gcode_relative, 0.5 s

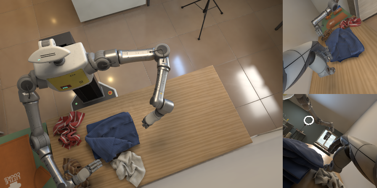R 659 -17 949, -20 74 -65, -16 63 76, 49, tips 13 18 134, 25 83 135, 6 84 135, -11 84 131. L 512 412 1052, 0 0 -100, -27 96 0, 30, tips 15 -28 134, 25 -74 135, 6 -74 135, -11 -75 132. Base. Camera 773 261 2459, -31 11 -94, 33 94 0

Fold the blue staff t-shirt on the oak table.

T1 G91 G1 X5.0 Y18.6 Z-33.3 A1.3 B-0.2 C0.0 S36.6
T1 M100 (thumb) -0.2 6.4 -0.5
T1 M100 (index) 0.0 -4.9 0.1
T1 M100 (middle) 0.0 -4.5 0.0
T1 M100 (ring) 0.0 -5.0 0.0
T2 G91 G1 X0.0 Y0.0 Z0.0 A0.0 B0.0 C0.0 S29.8
